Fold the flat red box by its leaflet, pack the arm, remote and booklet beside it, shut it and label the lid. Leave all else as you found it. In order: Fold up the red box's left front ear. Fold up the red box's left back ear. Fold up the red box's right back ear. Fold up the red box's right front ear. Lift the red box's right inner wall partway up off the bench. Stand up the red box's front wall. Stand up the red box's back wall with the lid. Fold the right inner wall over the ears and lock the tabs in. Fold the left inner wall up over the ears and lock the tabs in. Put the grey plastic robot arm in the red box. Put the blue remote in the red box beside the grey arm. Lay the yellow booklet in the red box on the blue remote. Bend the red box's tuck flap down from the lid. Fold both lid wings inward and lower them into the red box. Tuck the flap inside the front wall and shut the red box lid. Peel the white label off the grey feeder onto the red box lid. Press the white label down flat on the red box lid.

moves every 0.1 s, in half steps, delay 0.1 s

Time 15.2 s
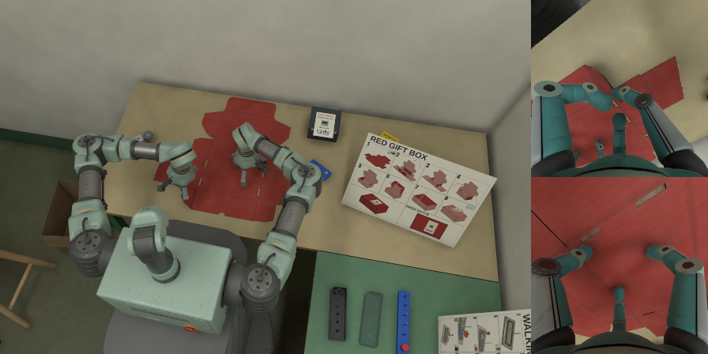C561 R490847452499600500406499467085t500449646i544525646m456525647e537774402 L431832428483598504403482518015t500492641i517491608m484490608e372774427

hold
Ri495503501 L502512499t500502503
Lt500506506
Lt500509508
L496508502499500498500t500511510
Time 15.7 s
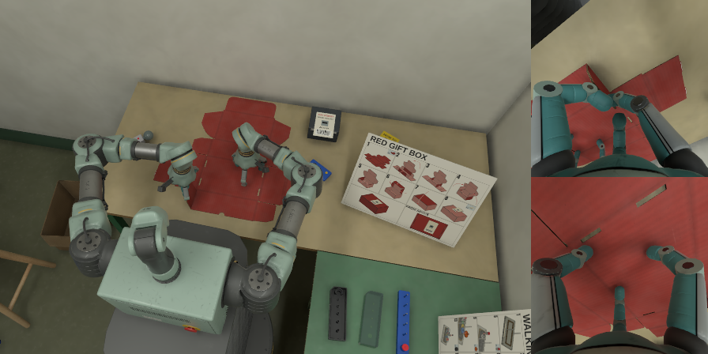C561 R490847452499600500406499467085t500450647i544526646m456526647e537774402 L432832428484599504403483519021t500482633i517491608m484490608e372774427

Ri495502501 L476504505496500486500t500513511
L453506508494500472500t500514511
L437522511492500464500t500511508
Rt500498500 L433538513494500463500t500510505
L443564511495500469500t500504502
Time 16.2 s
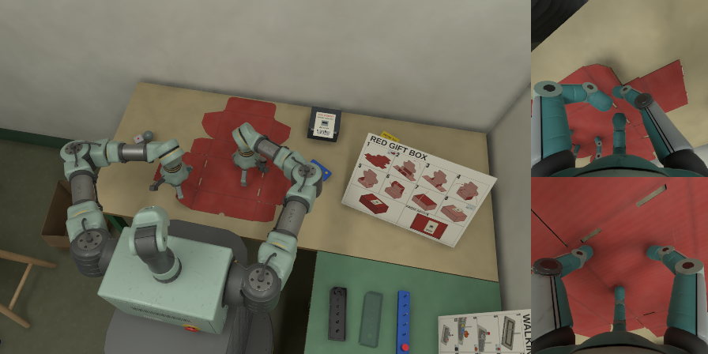C561 R490847452499600500406499467085t500450647i544526647m456526647e538774402 L425834429499600500402499519010t500499646i517491608m484490608e354780418

Rm493503501 L459578508495500476500t500501500
Ri495502501 L496564502497500484500t500498499
Rt500499500 L532532494t500498499
Ri495502501 L557492489
L564464486
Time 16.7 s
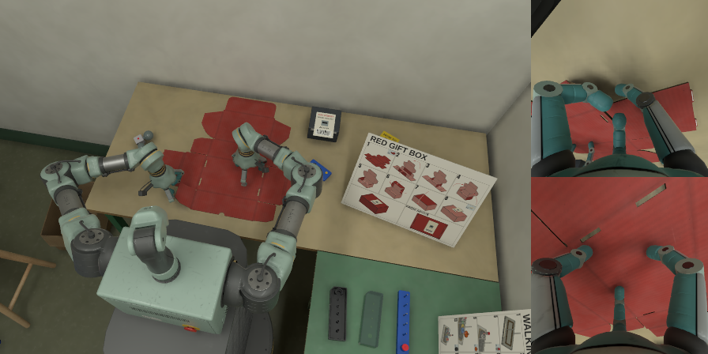C561 R490847452499600500406499467085t500449647i544525646m456525647e538774402 L421846430513599497403514519010t500501647i517491608m484490608e347788410

Rm493504500 L572452485
L578452484500500500500i499495503
L583462484498500492500i500496503
L585478483496500482500i499497502
L580500483495500469500i500500501
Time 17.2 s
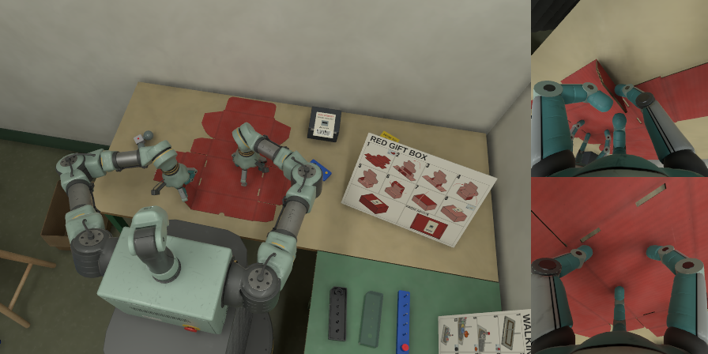C561 R490847452499600500405499467086t500449646i544526646m456526646e537774402 L437837426517599497403517519010t500501647i516490608m483490608e360788418

L574520484493500461500i500501500
Rm494504501 L560536488492498464500t500498499
L549546491493498470500
L534544493496500482500t500498499
Rm494503501 L522538495t500499499
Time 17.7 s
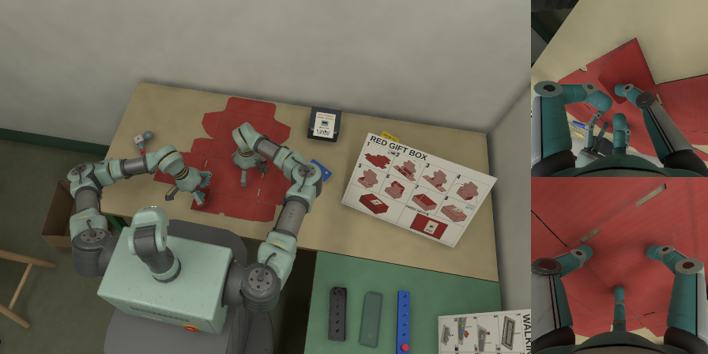C561 R490847452499600500406499467086t500449647i544526646m456526646e537774402 L451841424537592492409538518010t500500647i517490609m483490608e361799414

Rt500499500 L510524498500500496500
Rt500499500 L503510501500500500500
Rt500499500i496501501 L492480502502500508500
Rt500500501m495503501 L480452505503500516500t500502501
Rt500501500 L468424508505500526500t500502501
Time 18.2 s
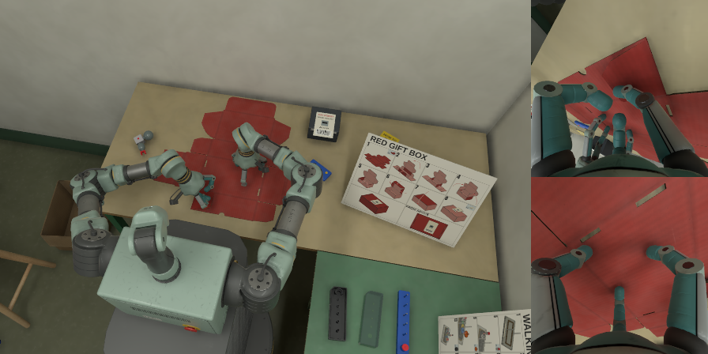C561 R490847452499600500406499467086t500449646i544525646m456525646e537774402 L453846423540591492411541518011t500498645i517491609m483490608e362803412

L458414510506500532500t500502501
L450414516507500539500t500502501
L447424529508500541500t500501501
L451450557507500534500
Ri495501502 L459480584505500524500
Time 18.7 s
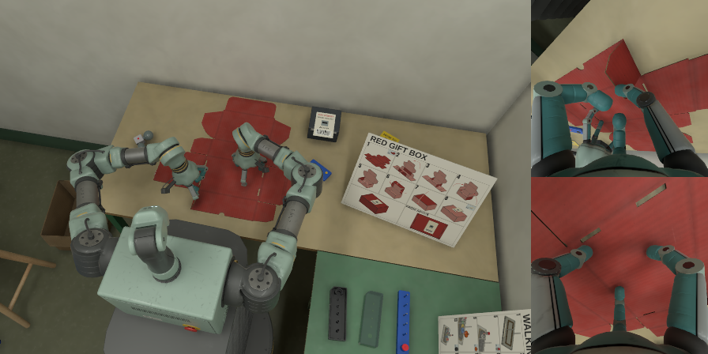C561 R490848452499600500405499467086t500449646i544526646m456526646e537774402 L442828427516599497403516519010t500501647i517491609m483490608e365781423

L469506606t500499500
Rt500500501 L474520615
L477526618501500502500
L477528618
L479528617
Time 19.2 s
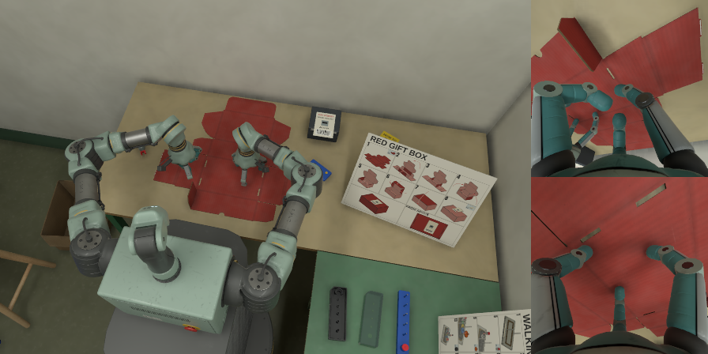C561 R490847452499600499405499467085t500449647i544526647m456526646e537774402 L436830447508600498402508519010t500500647i517491609m483490608e366777424

Rm495502501 L477528618503500501500
L477526618
L479528617
L482534609
Rt500501500 L486542594501500502500
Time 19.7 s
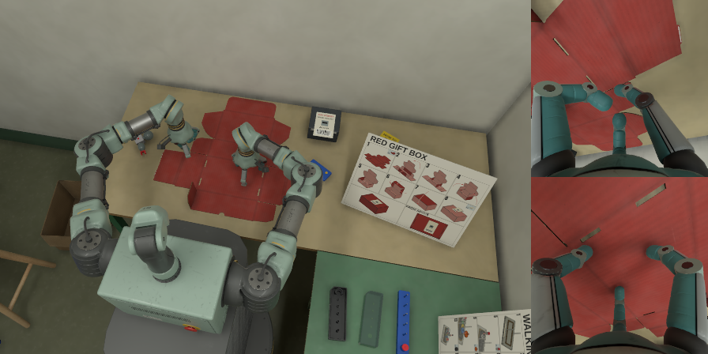C561 R490847452499600499405499467085t500449647i544525647m456526647e537774402 L431836472508600498402508519010t500500647i517491609m483490608e374776427

Ri496501501 L492550561
L499554531
L504546509503500501500
L507532501
L510518498
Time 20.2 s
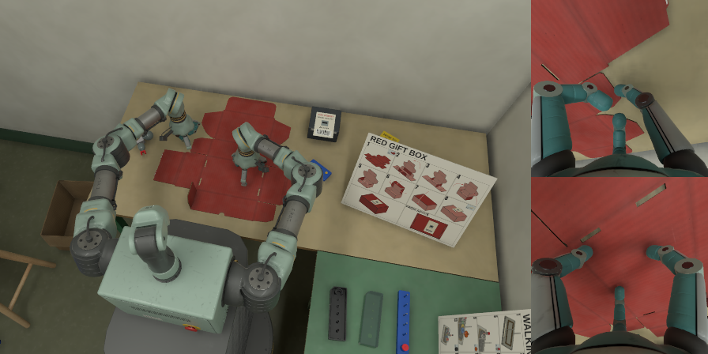C561 R490847452499600500405499467085t500449647i544525647m456526647e537774402 L430846485507600498402507519010t500500647i517491609m483490608e386780429

L512508497
Rt500501500 L514502496
L515502495t500501500
L518502496
Ri496500501 L520500495
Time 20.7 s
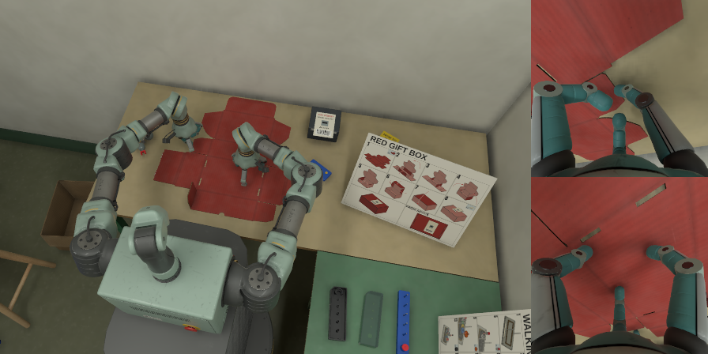C561 R490847452499600500405499467085t500449647i544525647m456526647e537774402 L432848485507600499402507519010t500499647i517491609m483490608e387780429

L518498496
Rm496502501 L514494496
L512492497t500496498
L509490496500500500500
L509484496502500504500t500494497
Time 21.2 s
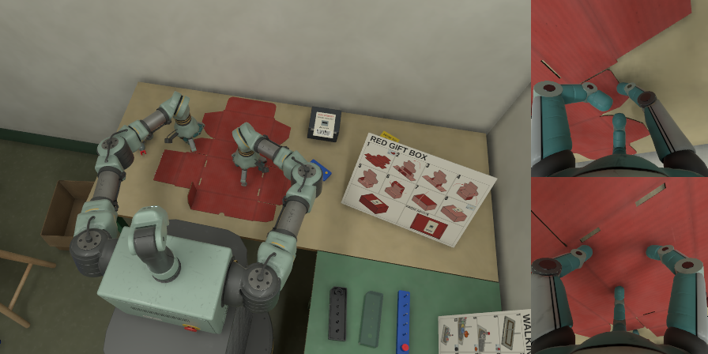C561 R490847452499600500405499468085t500449647i544525647m456525647e538774402 L434847484506600499402507519013t500505649i517491609m483490608e388780429

L509476496501500506500
L514472496501500511500t500492496
Rt500502500i495501501 L516470497502500514500t500491496
L522466495504500518500t500490495
L526464495505500520500t500489494
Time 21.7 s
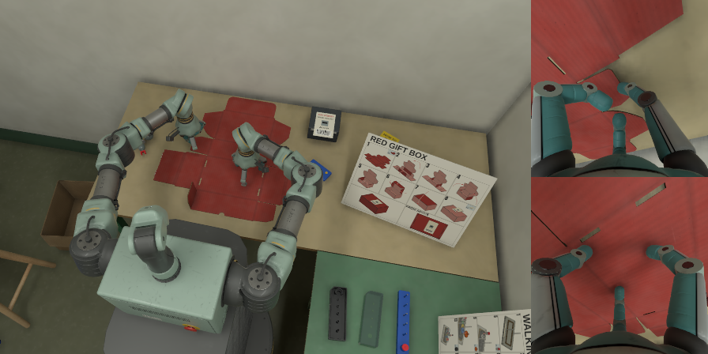C561 R490847452499600500405499468085t500449647i544525647m456525647e538774402 L435842484499600500402499519013t500505649i517491609m483490608e391776430

L532462492504500523500t500489494
L536466492504502523500t500488493
L540468491503502516500t500488493
L540474491501502511500t500487493
Rt500503500 L532484492500500504500t500487492
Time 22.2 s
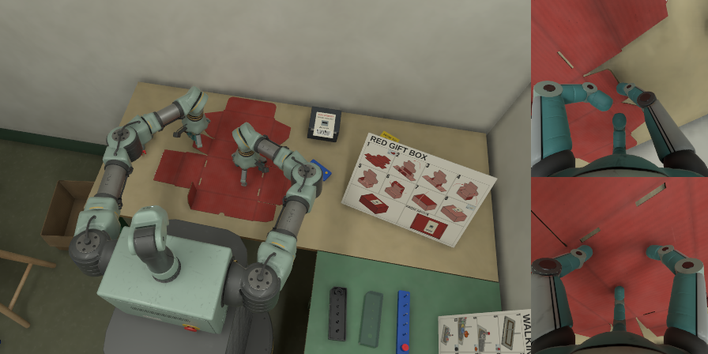C561 R490847452499600500405499468085t500449647i544525647m456525647e538774402 L439836483485599503403485519012t500503648i517491609m483490608e399770431

Lt500487492
hold
Ri495501501 Lt500489494
hold
hold
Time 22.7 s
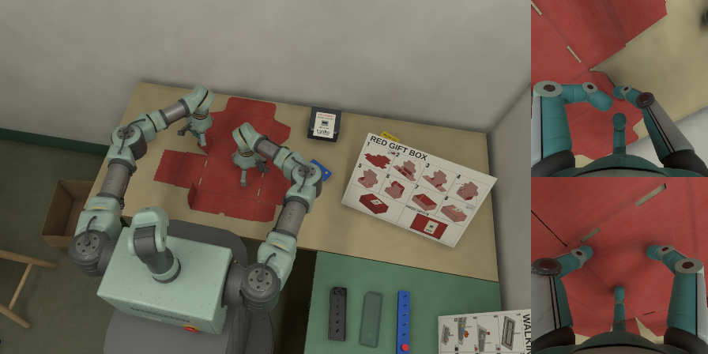C561 R490847452499600500405499467085t500449647i544525646m456525647e537774402 L442832483483598504403482518012t500496644i517491609m483490608e402767432

Lt500495498
hold
Lt500498499
Lt500499500
L493512499497502493500t500500501
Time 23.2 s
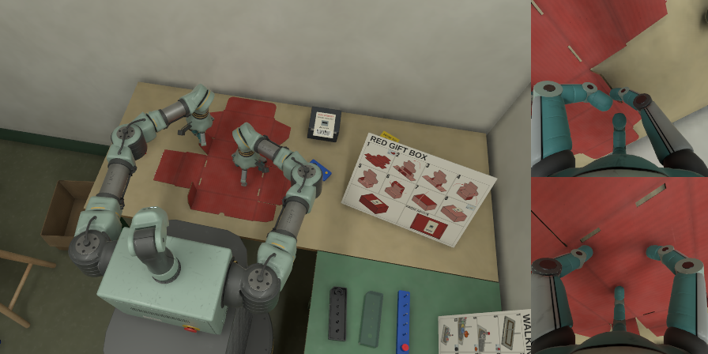C561 R490847452499600500405499467085t500449647i544525646m456525647e537774402 L442832483483598504403483518015t500492642i517491609m483490608e402767432

L469508505495502478500t500501501
Ri496501501 L447514509493500466500t500502502
L435528512492500459500t500502502
L437548511492500464500t500505503
L447576509493500470500t500505502
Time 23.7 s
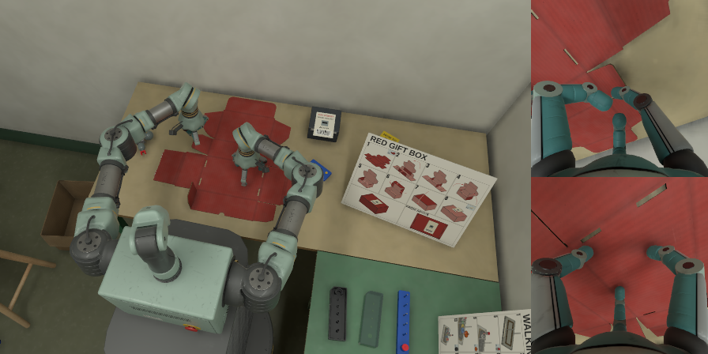C561 R490847452499600500405499468085t500450646i544526646m456526647e538774402 L436834484498600501402498519013t500495644i517491609m483490608e390771431

L477576504495500480500
Rt500501500m496501501 L515552495499500487500
L547510492
L560476488
L565452488
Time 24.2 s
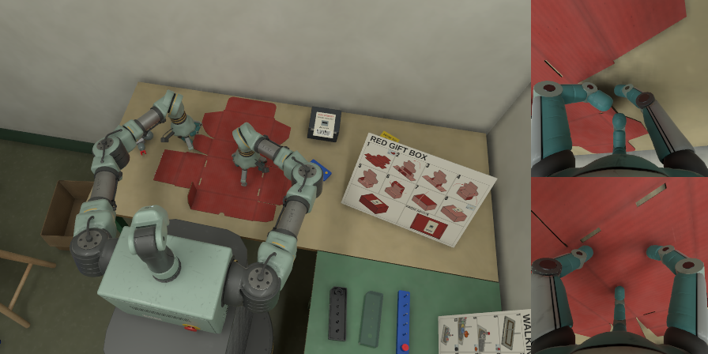C561 R490847452499600500405499468085t500450646i544526646m456526647e538774402 L435846484513599497403514519010t500500646i517491609m483490608e387780429

L569442486
Rm497500500 L575450486498500495500
Ri495500501 L583466484496500486500
L580490483495500474500
L578512484494500463500
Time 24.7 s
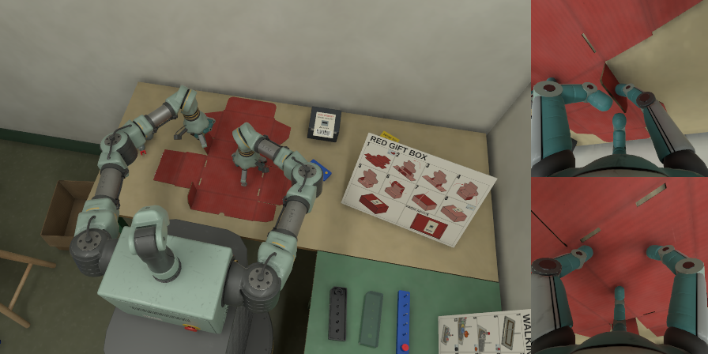C561 R490848452499600500405499467085t500450646i544525646m456525646e537774402 L448837482516599497403516519010t500501647i517491609m483490608e393776430

L566532485492500459500t500498499
Rm497501501 L554544489493500466500
L538546492495498476500t500498499
L526542495
L515532495499500494500t500499500
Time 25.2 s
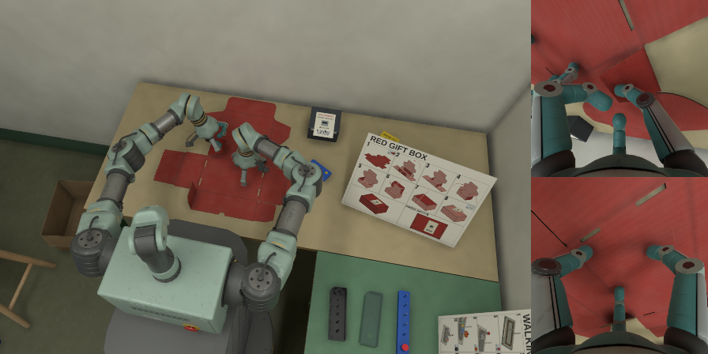C561 R490848452499600499405499467085t500449646i544525646m456525646e537774402 L462842479539592492410540518010t500500646i517491609m483490608e396785428

L508518498
Rm497501502 L497498499500500504500
L487472501502500510500t500502501
L477446504504500518500
L468428506505500524500t500503501
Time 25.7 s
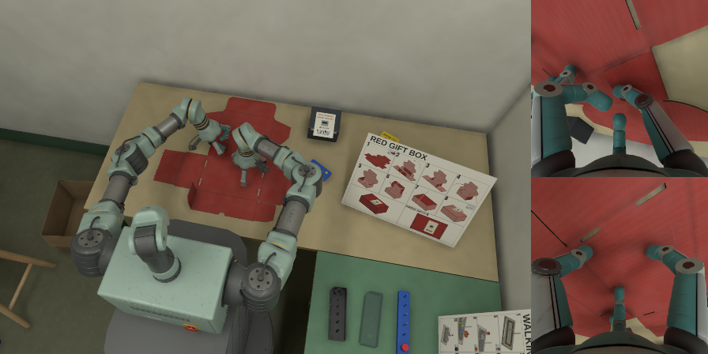C561 R490847452499600500405499467085t500450646i544525646m456525647e538774402 L464844478539592493410539518011t500498646i517491609m483490608e396785428

Rt500501501 L462422508505500531500
Ri495501502 L456422509505500535500
L456430509508500536500
L459440508506500532500t500499500
L471458504505500524500
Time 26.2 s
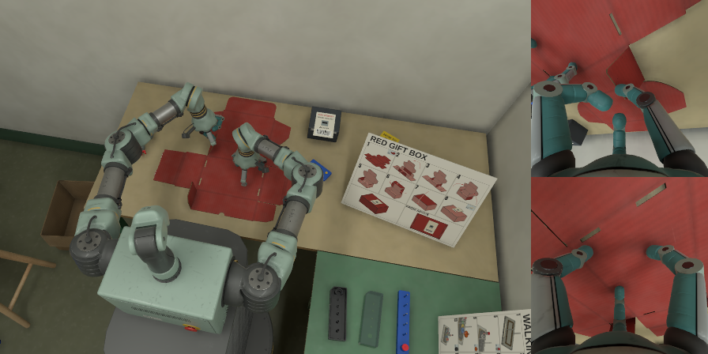C561 R490847452499600500405499467085t500450647i544525647m456525647e538774402 L455830480519598496404520519010t500501647i517491609m483490608e396773431

Rm497500500 L484474503
Rt500501500 L494490501501500506500
hold
hold
hold
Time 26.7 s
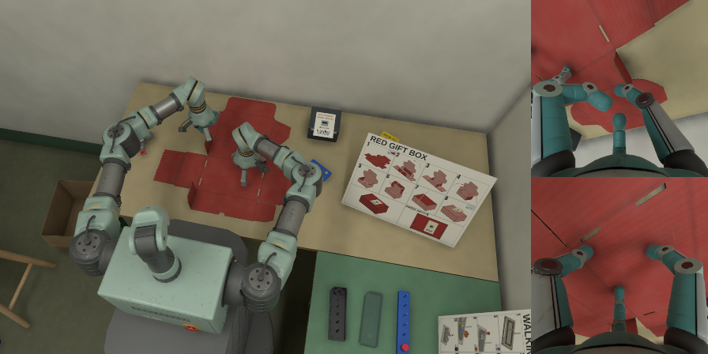C561 R490847452499600499405499467085t500450647i544525647m456525647e537773403 L451824481509600499402509519010t500500647i517491609m483490608e397766432

Ri495500501
hold
L499500498
Rt500500499 L499502498
Ri495501500
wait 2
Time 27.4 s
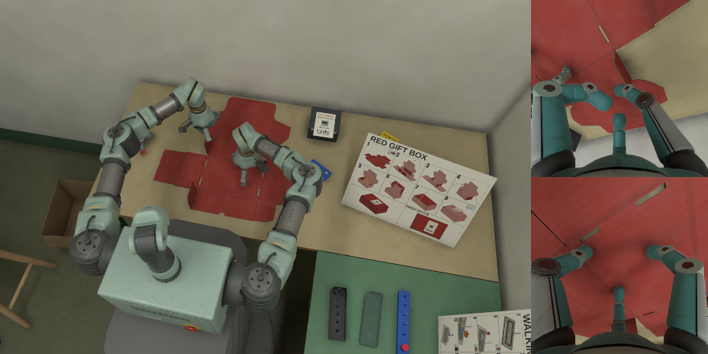C561 R490848452499600499406499467085t500449646i544525646m456525646e537774402 L451825481509600499402509519010t500500647i517491609m483490608e396767432

Ri495501501 Lt500501500m500500501
Lt500512504i503498510m497498511
Rt500501501m498501501 Lt500533508i517490530m483490531
Lt500562505i540477538m460477538
Ri495501502 Lt500567497i548472526m452472526
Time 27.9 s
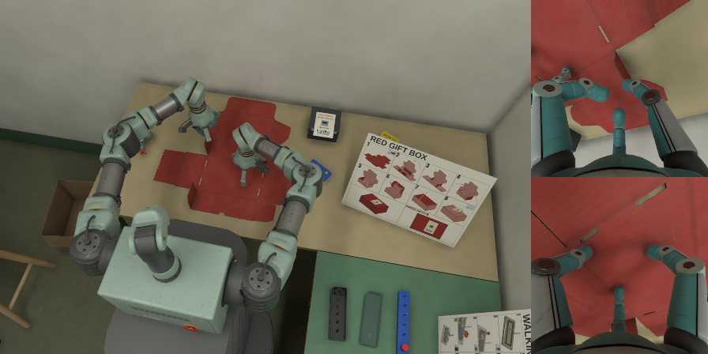C561 R490848452499600500405499467085t500449646i544525646m456525646e538774402 L451825481509600499402509519037t500521653i525486630m475485630e396767432

Lt500547493i535480509m465480509
Lt500524492i517490499m482490499
Li508495498m492496498
hold
R501520497 L500498496500502500500t500496500i497502500m503502500
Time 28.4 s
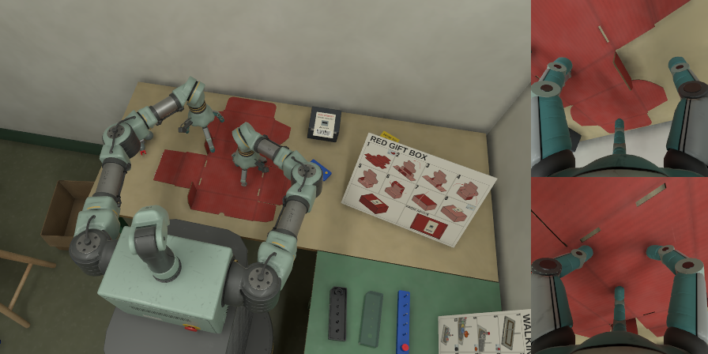C561 R490847452499600500405499467085t500450647i544525646m456525646e537774402 L451825481509600499402509519142t500581647i569460647m430460647e396767432

R501494497 L507492477501514502500t500485500i490506500m510506500
R503462497m498501502 L513488457502530505500i490506500m510506500
R512426497502506499500 L519482436503542507500t500490499i491505499m509505499e489498501
R526398499503512501500i500499500m501499500 L521478426503546507500t500495500i491505500m509505500e492492502
R558404498501522502500t500499500i503499499m502499499 L522476422503548507500t500496500i490506500m510505500e494488501
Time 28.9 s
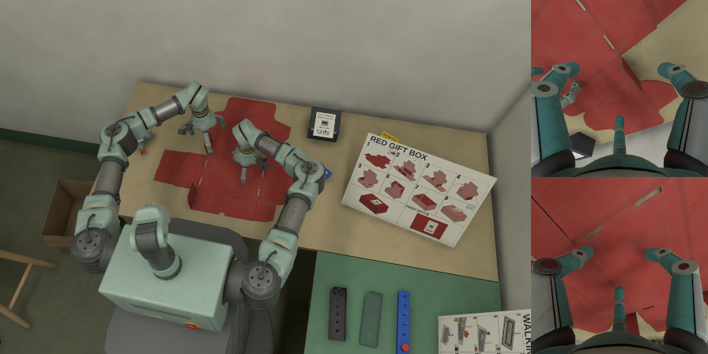C561 R491839453499600500405500470084t500450647i540526648m454526648e540767402 L454823473505600499408505539114t500565646i556467647m443467647e393766432

R589426501500534504500i504499499 L522478424503548507500t500496500i490506500m510506500e501482502
R614446505498542505500 L521482431502544508500t500494500i490506500m510506500e504486500
R624456507499546507500 L519486441501538506500t500493500i496502500m504502500
R626462506499548507500 L511490462500526504500t500492500i496502500m504502500
R622462506501546506500 L503494479t500495500i499500500m501500500
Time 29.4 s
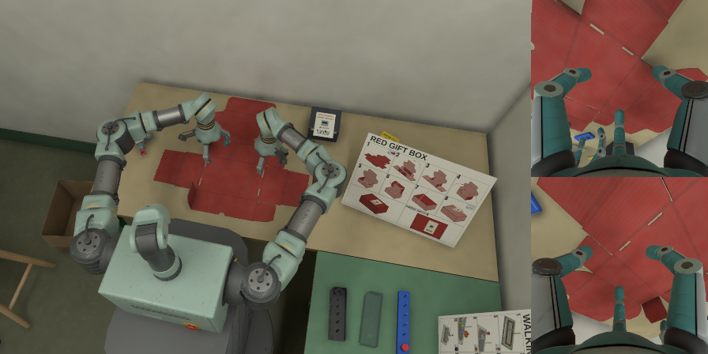C561 R514826454495600500400495498085t500449647i543525647m456525647e555761395 L458820459500600500424500565091t500556647i545474647m454474647e393763432

R601466505500540504500 L500496491500504500500i491506499m509506499
R579472504500530504500 Lt500501500i499501500m501501500
R547482501499518503500 Lt500499500i498501500m502501500
R523490498500510500500 L497498499t500497500i503498500m497498500
hold
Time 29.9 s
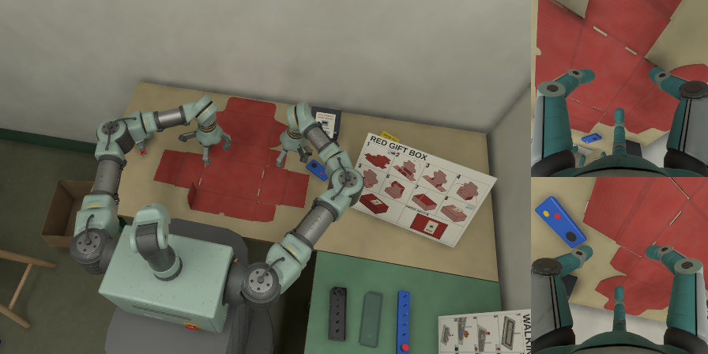C561 R529822455492600501402492519085t500449647i544525647m456525647e562759389 L458819459500600500425500566084t500554647i541476647m458476647e393762432

R499498498
Lt500499500
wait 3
R497498497 L497496497
R495498498
hold
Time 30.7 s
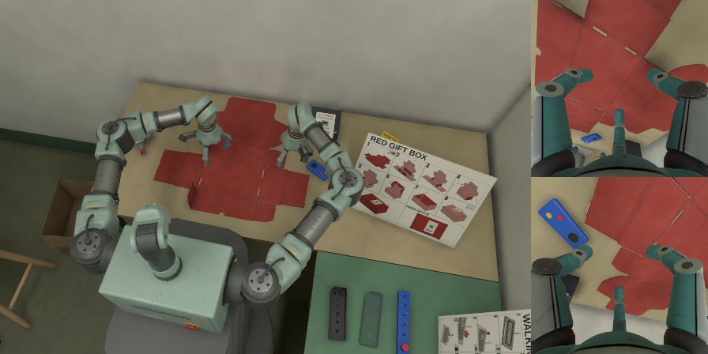C561 R530822455493600501402493520085t500449647i544525647m456525647e562759389 L458819459500600500425500566085t500551647i543475646m457475646e392762432

L499496498
hold
hold
hold
Rt500504501i499500501m502499501
Rt500520504i492497505m508495504
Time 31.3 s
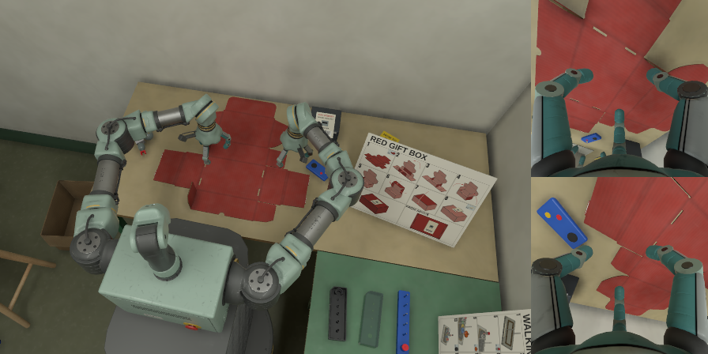C561 R529822455493600501402493520085t500449647i543525647m456525647e562759389 L458819459500600500425500566085t500551647i543475646m457475646e392762432

Rt500544503i481492508m518489508
Rt500561493i474489507m523486507
Rt500561482i475489504m523486504
Rt500542481
hold
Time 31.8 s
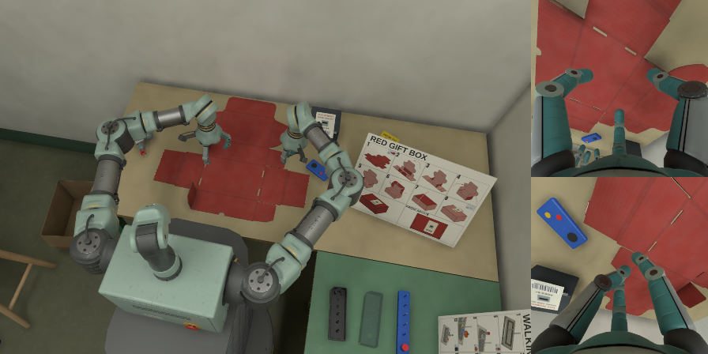C561 R529822455493600501402493520030t500525637i518515657m481510656e562759389 L458819459500600500425500566085t500551647i543475646m457475646e392762432

Rt500506495i495497498m505497499
Rt500498501i495496492m505497492
Rt500481511i497495477m504498476
Rt500471516i503498461m499502460
Rt500477510i509502461m494505465
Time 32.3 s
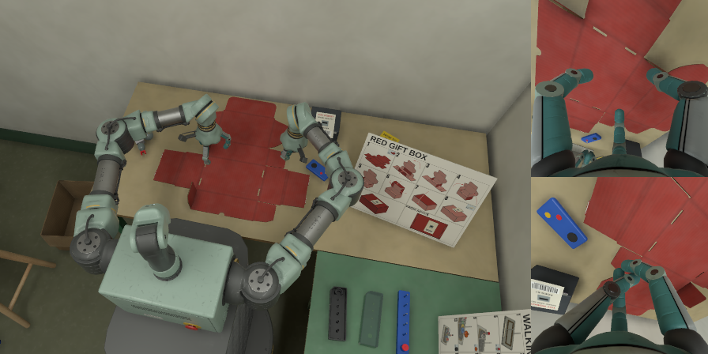C561 R529822455493600501402493520010t500522638i507506641m492504640e562759389 L458819459500600500425500566085t500551647i543475646m457475646e392762432

Rt500480509i506504476
Rt500489504i502503487m498503487
Rt500495501i502502497
Ri501501497m498501497
R500506504 L501510497
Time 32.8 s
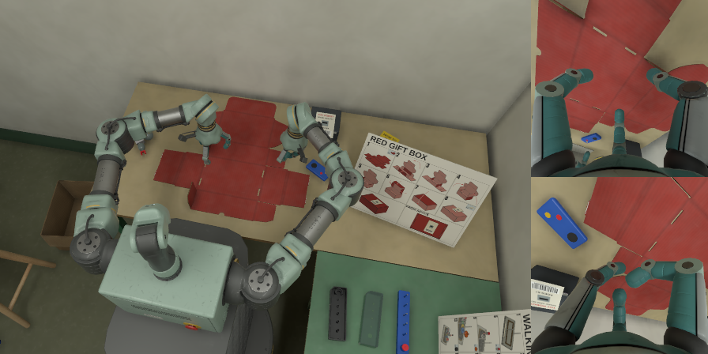C561 R529822455493600501402493520009t500501646i516509609m484509609e562759389 L458819459500600500425500566085t500551647i543475646m457475646e392762432

R503526516 L506536495
R505546531 L515564493
R506562541 L519588494
R507560543 L520596495
R506554537 L517594494
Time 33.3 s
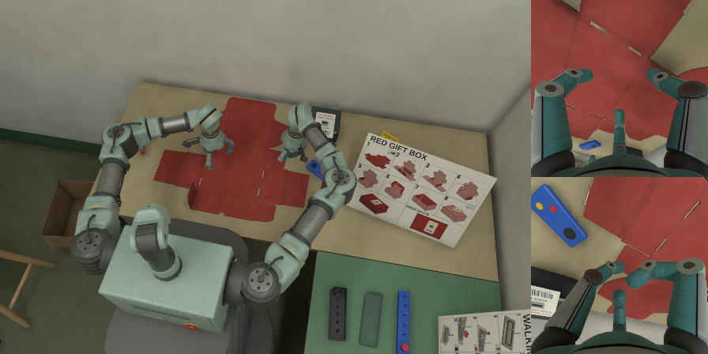C561 R530830460493600501402493520009t500500646i516509608m483510609e558763392 L460830458500600500425500566085t500551647i543475646m457475646e395768432

R505536524 L511580495
L505564496
L500548496
L499534498
L498526496
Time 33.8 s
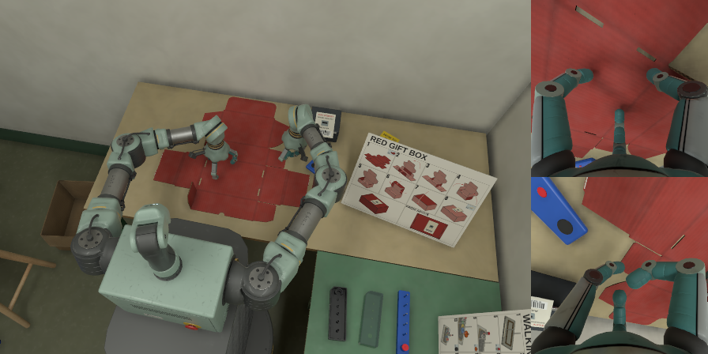C561 R531836465493600501402493520009t500500646i516509608m483510609e553767396 L463846458500600500425500566085t500551647i543475646m457475646e398779430

L497522499
L497522497
Li500499501
hold
R498500501 Lm498499501
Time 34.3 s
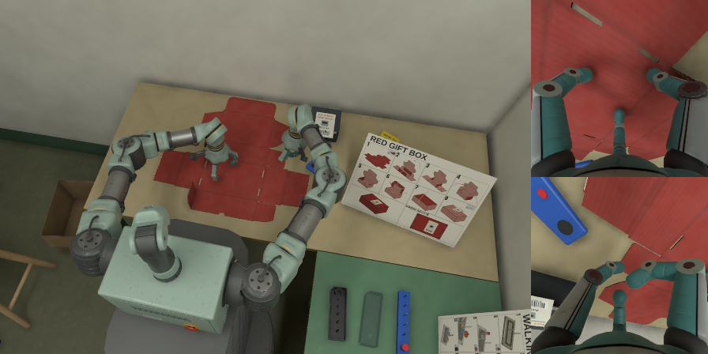C561 R531836464493600502402493520009t500500646i516509608m483510609e552767396 L463847458501600500425500566085t500551646i544475645m457475646e398781429

Li500499502
hold
Lt500499500i499499502
hold
R500498500 Lm497499502
Lt500499501i499498502
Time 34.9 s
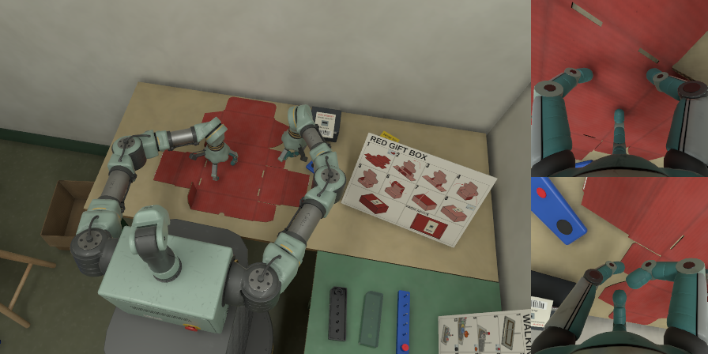C561 R531836465493600501402493520009t500500646i516509608m483510609e552768396 L463847458501600499425501566084t500551646i544475646m458475646e399780429

L497522497m496499502
Li499498502
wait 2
R498522501 Lm495498501
R496544502
R496560500 Lm494498501
R495554502
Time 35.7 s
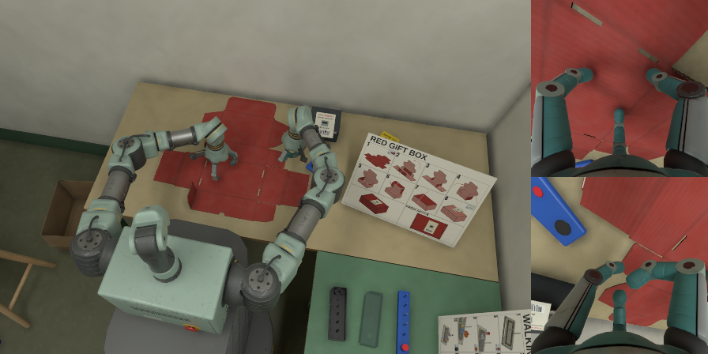C561 R531839465493600501402493520009t500500646i516509608m483510609e551769396 L463847458501600500425501566084t500550647i544475647m458475647e399780429

R494542501 Lt500500499
R492528502 Li499497501
R491516500 Lm493498500
R490506502
R487502501
